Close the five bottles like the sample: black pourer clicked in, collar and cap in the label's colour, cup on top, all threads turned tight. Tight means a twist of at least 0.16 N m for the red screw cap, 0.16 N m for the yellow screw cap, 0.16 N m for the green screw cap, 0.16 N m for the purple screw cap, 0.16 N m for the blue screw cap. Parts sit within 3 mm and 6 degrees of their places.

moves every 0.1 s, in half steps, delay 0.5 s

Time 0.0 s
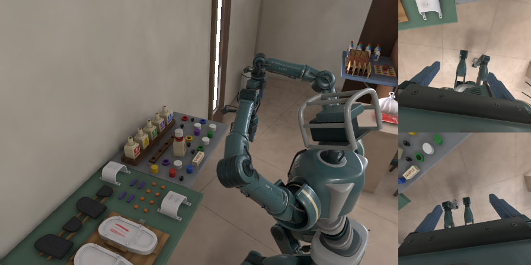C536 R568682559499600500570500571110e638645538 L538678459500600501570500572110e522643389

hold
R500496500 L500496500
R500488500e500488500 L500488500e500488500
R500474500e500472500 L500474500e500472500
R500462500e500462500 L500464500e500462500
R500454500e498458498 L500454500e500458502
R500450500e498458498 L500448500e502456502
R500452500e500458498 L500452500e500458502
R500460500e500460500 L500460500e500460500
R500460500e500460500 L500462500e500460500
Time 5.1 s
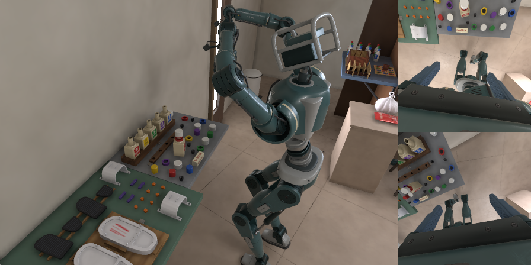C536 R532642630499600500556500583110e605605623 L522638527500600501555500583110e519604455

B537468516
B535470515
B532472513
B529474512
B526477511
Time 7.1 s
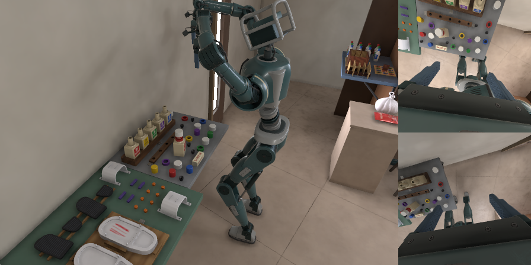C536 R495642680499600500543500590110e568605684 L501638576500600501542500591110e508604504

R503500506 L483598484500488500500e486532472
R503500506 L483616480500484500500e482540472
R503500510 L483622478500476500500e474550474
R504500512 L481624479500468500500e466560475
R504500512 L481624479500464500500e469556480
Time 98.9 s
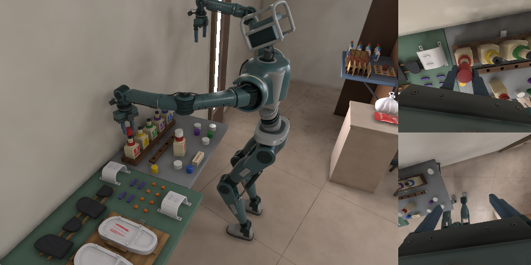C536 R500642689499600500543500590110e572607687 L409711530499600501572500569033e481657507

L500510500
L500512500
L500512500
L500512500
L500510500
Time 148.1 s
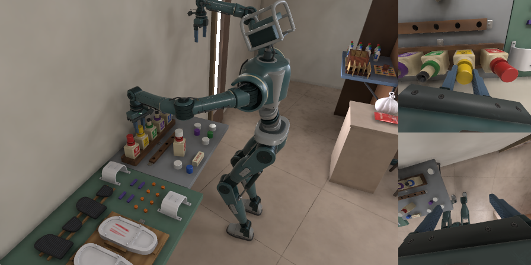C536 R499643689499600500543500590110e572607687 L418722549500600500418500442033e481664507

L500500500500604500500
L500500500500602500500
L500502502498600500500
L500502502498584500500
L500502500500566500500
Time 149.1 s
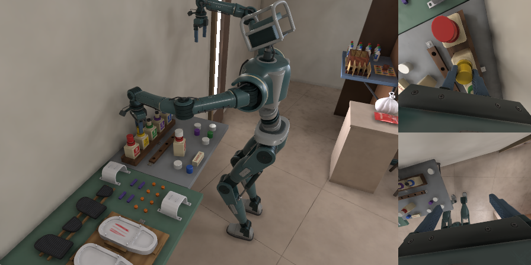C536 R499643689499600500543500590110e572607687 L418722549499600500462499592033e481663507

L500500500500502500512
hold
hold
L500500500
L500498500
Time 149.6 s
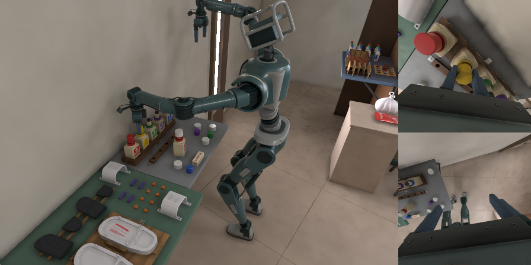C536 R500643689499600500543500590110e572607687 L418722549499600501486499599033e481664508

L500488500
L502474500500498500500
L507460495500488500500
L519452489500474500503
L541464478500456500500
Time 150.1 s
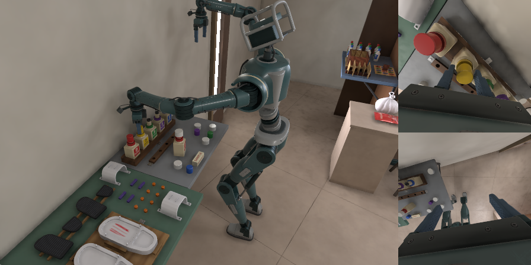C536 R500643689499600500543500590110e572607687 L418723549499600501487499599045e481664508

L561482464500438500500
L574502456500424498500e545496426
L580516454502412498500e551500423
L580528452502408500500e556504427
L581538447500406498500
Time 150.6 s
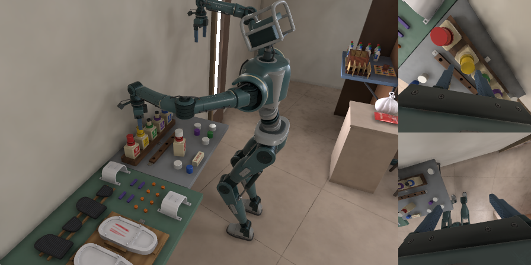C536 R499643689499600500543500590110e572607687 L422713547498600500468499595048e483660501

L585546445500408498500
L590552442502410500500
L594554439502422500500
L595558435500434498500
L595558435500450498500
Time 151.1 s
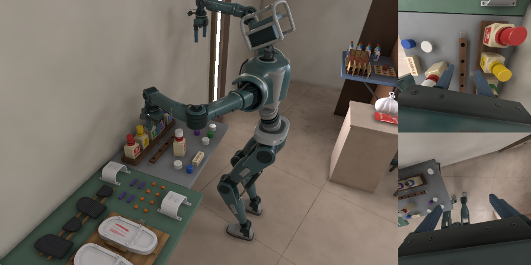C536 R500643689499600500543500590110e572607687 L443718534499600500409499542048e497661481

L592554440500466498500
L583548445500478498500e576490468
L566538456500486500500
L544526471500492500500
L528518482
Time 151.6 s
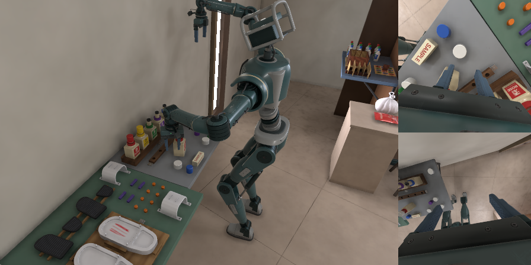C536 R500642689499600500543500590110e572607687 L469733516499600499403499477048e520660465

L513510492
L503506495500500500500
hold
hold
hold
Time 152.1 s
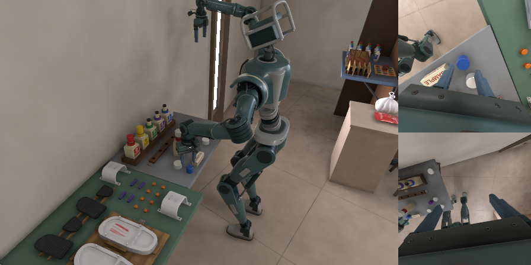C536 R500642689499600500543500590110e572607687 L485743506499600499407499464048e535658460

L500520500
L500540500500498500500
L500546502
L500540502
L500522500
L500506500
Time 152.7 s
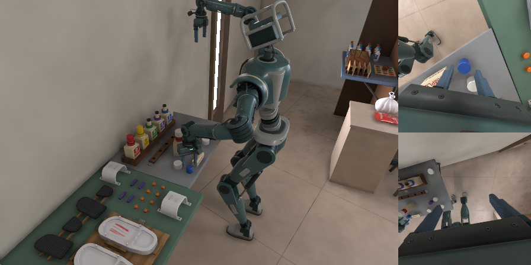C536 R500642689499600500543500590110e572607687 L485744505499600499407499464048e535657460

hold
L500500500500500500460
L500500500500500500460
L500500500500500500460
L500500500500500500462
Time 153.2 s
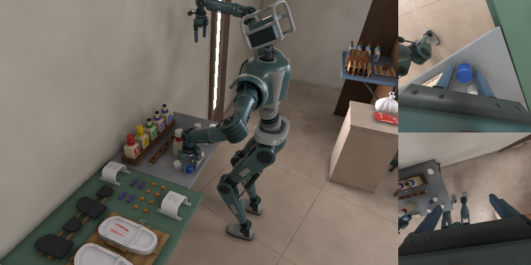C536 R500642689499600500543500590110e572607687 L485753505499600499407499463048e530658461

hold
hold
hold
hold
L500486500500498500500
L501470504500492500500
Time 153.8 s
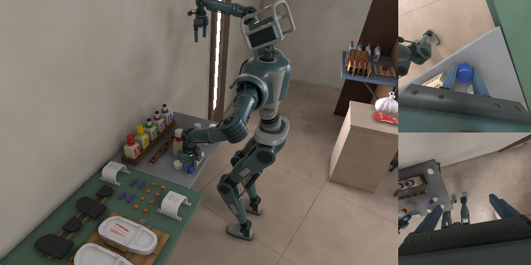C536 R500643689499600500543500590110e572607687 L485753505499600499407499463033e530658461

L503450518500472500500
L506436540500450500500
L508434564500428500500e490512500
L508438582500414500500
L505446588500408500500
L501452587502402500500
L495456590502400500500
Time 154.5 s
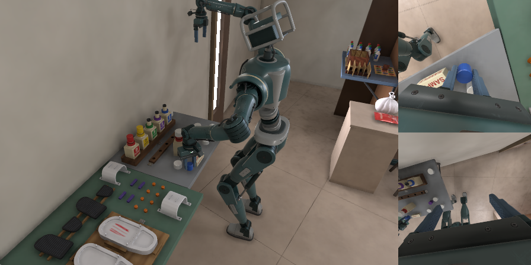C536 R500642689499600500543500590110e572607687 L485745508499600499414499450033e533658460

L489458591502404500500
L480458592500404498500
Re498500500 L470460598500402498500e402496572
L457460606500402500500
L448460609500406502500
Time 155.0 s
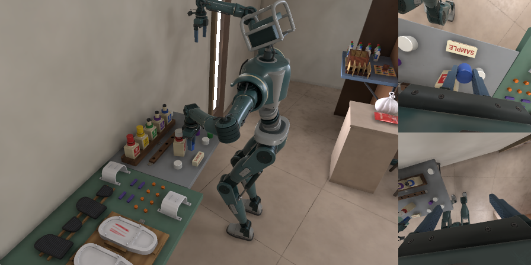C536 R500642689499600500543500590110e572607687 L487728533499600500489499401033e517661466

L438462613502416500500
L432466611502428500500
L430472610500442502500e444484610
L426478610500454502500e455480614
L422482611502466502500
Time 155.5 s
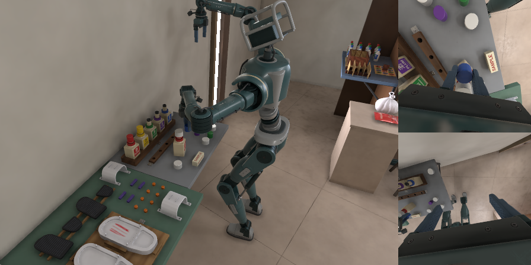C536 R499642689499600500543500590110e572607687 L479718558500600499565500424033e492660488

L423488605502474502500
L431494593502482502500
L441500578500488502500
L457502553500492502500
L473502532
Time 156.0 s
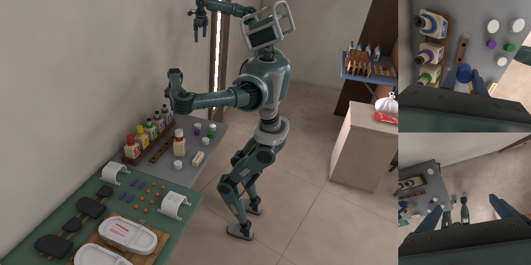C536 R500643689499600500543500590110e572608687 L460710589500600500596500471033e477657519

L486506512
L494510503
L498510498
L500506498
L500504498
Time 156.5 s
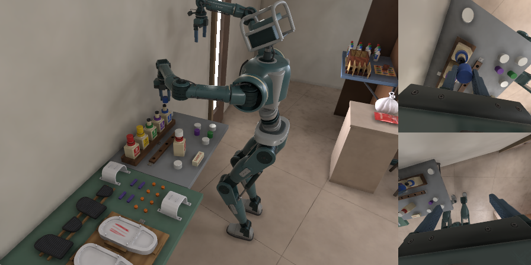C536 R499643689499600500543500590110e572607687 L446708610500600500599500485033e476656542

L500504500500498500500
hold
L500500500
hold
hold
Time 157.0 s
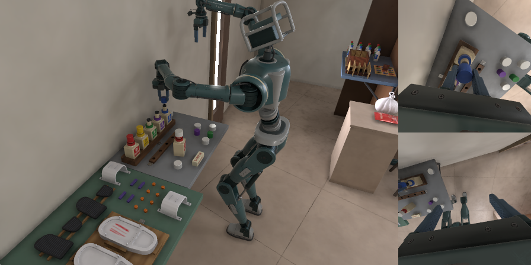C536 R500642689499600500543500590110e572607687 L444710611500600501599500484033e476657542

L500502500
L500508500
L502512500
L502512500
L500510500
L500510500
L500512500
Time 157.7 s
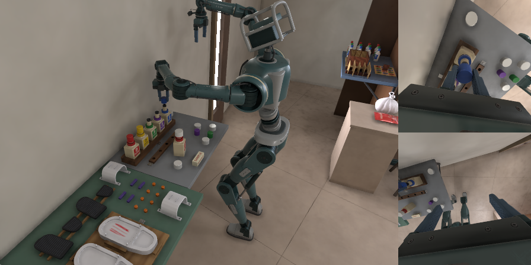C536 R500643689499600500543500590110e572607687 L444711611500600501599500485033e476658542

L500512500
L500512500
L500512500
L500510500
L500510500
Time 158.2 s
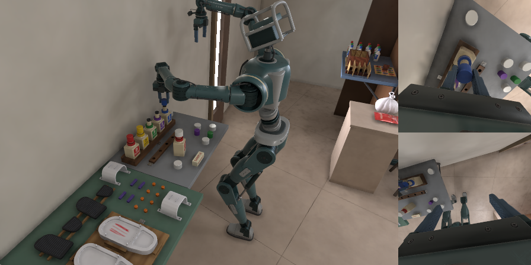C536 R500643689499600500543500590110e572607687 L445714611500600501599500485033e476659542

L500512500
L500512500
L500510500
L500510500
L500512500
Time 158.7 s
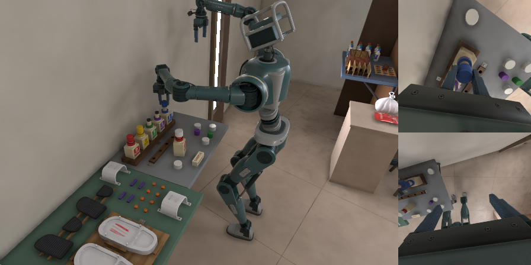C536 R500643689499600500543500590110e572607687 L444717611500600501599500485033e476661542

L500512500
L500500500
hold
hold
hold
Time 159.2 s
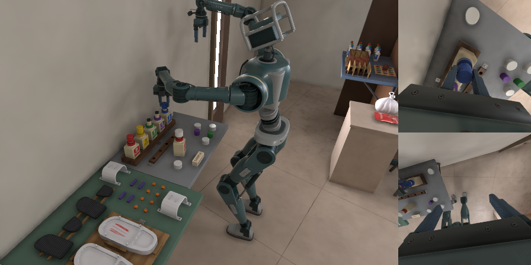C536 R500642689499600500543500590110e572607687 L444720611500600500599500485033e476662542

hold
hold
L502502500500548500500
L502504500500594500500
L502504498502610500500
L502504498502610500500
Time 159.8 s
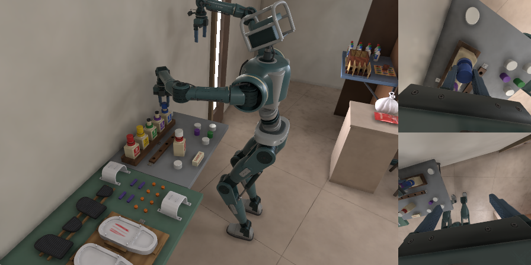C536 R500642689499600500543500590110e572607687 L444720611500600500599500485033e476662542

L502504498500612500500
L502504498500612502500
L502504498500610500500
L500504498500610500500
L499504496500610500500
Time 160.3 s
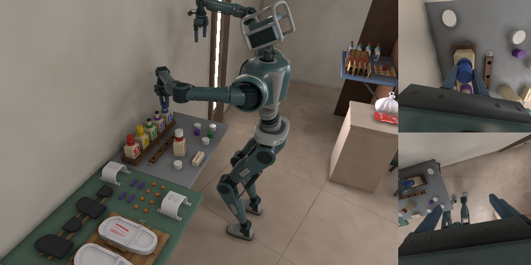C536 R500642689499600500543500590110e572607687 L445720610500600500562500422033e476662542

L499504496502612500500
L497504496500612500500
L498504498500610500500
L498504498500610500500
L498504498500610500500
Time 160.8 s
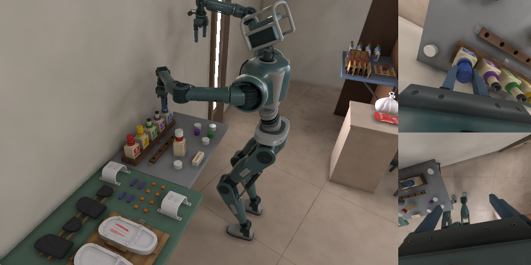C536 R500642689499600500543500590110e572607687 L445720610500600500463500407033e476663542

L498504498500610500500
L498504498500610500500
L496504501500610500500
L496504501500610500500
L498504500500612500500
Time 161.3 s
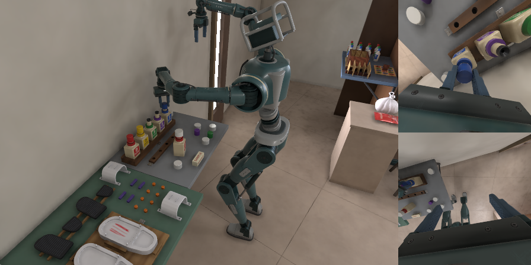C536 R500642689499600500543500590110e572607687 L445720610499600500401499486033e476663542

L498504500500610500500
L498504500500610500500
L498504502500612500500
L498504502500610500500
L498504502500610502500
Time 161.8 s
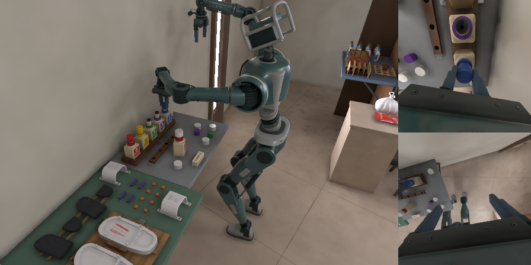C536 R500642689499600500543500590110e572607687 L444720610499600500446499584033e476663542

L500504502500612502500
L500504502500604500500
L500504500500564500500
L500504500500522500500
L498504500500504500500
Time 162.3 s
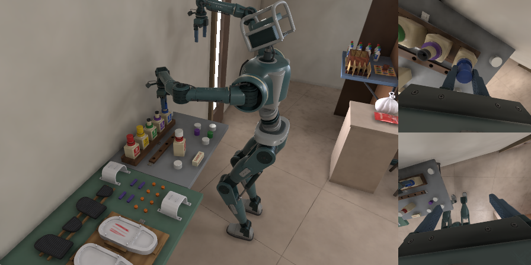C536 R500642689499600500543500590110e572607687 L444720610499600501545500589033e476663542

hold
hold
L500500500500500500500
hold
hold
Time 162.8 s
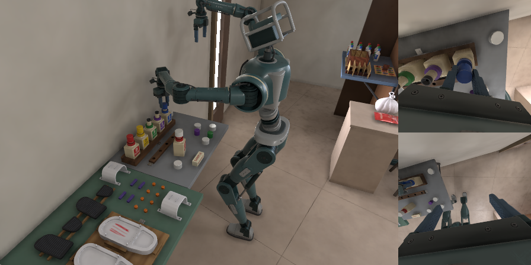C536 R500642689499600500543500590110e572607687 L444720611500600501576500565033e476663542

hold
L498502500500498500511
L498504500500488500500
L500504500500450500500
L500500498500410500500
L498498498500390500500
L500500498500388500500
